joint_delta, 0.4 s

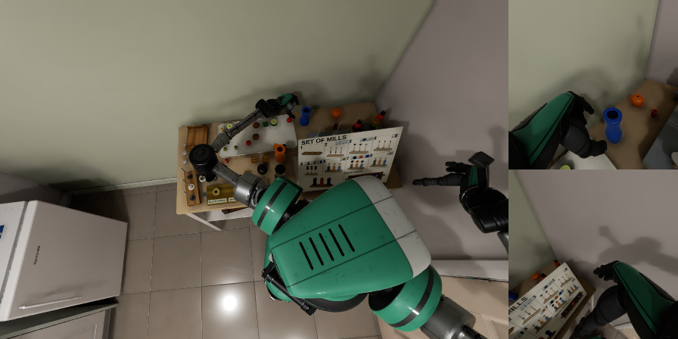R joints 23 133 38 129 130 -65 99, 328 -108 438, 16 52 -84, 87 -47 -13, 96, tips 15 -12 123, 21 106 124, 4 106 125, -13 107 122, -28 104 102. L joints 118 100 -120 110 80 -31 40, 499 421 126, 28 -41 -87, -93 -33 -15, 37, tips 15 -11 125, 15 -83 126, 6 -43 74, -10 -40 66, -21 -39 60. Torso joints 275. Base. Camera -104 110 1070, 24 28 -93, 59 -80 -9

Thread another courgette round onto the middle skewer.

R501501501498501499499500t500500500 L456566499462507485501500t500500500i500500500m500500500r500500500l501499500 T499 B500500500
